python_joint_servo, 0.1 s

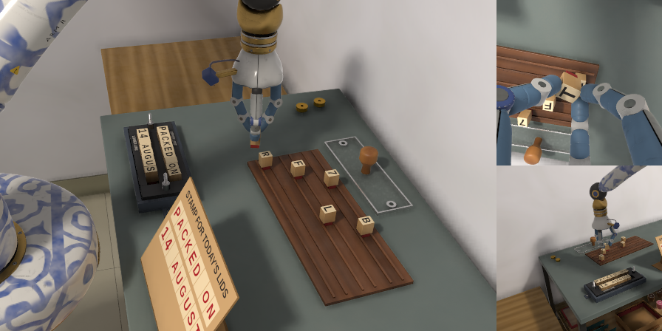R joints -13 41 21 87 -18 57 -34, 525 223 908, -2 -5 -100, 29 96 -5, 15, tips 0 -28 146, 7 6 147, -9 6 148. Torso joints 527. Base. Camera 256 -631 1499, 23 76 -61, 96 -27 3
arm.servo_j([-0.220, 0.720, 0.362, 1.517, -0.322, 0.999, -0.595])
arm.gripper.move(0.015)
arm.move_thumb(0.000, -0.028, 0.146)
arm.move_index(0.007, 0.006, 0.147)
arm.move_middle(-0.009, 0.006, 0.148)
torso.move(0.527)
base.move(0.000, 0.000, 0.000)

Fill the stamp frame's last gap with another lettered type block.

arm.servo_j([-0.194, 0.654, 0.430, 1.661, -0.389, 0.949, -0.814])
arm.gripper.move(0.001)
arm.move_thumb(0.000, -0.021, 0.145)
arm.move_index(0.004, 0.001, 0.145)
arm.move_middle(-0.008, 0.003, 0.147)
